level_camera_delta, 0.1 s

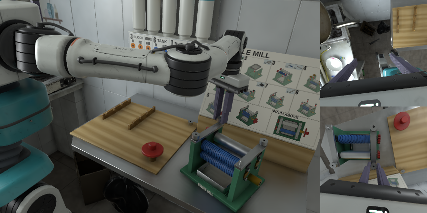R 218 401 672, 0 100 0, -57 0 82, 22. L -524 172 958, 0 100 0, 87 0 -49, 128. Base. Camera 578, 1 47 88, 100 -2 0

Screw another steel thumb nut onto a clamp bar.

R500504500500500500478 L500500500 B500500500
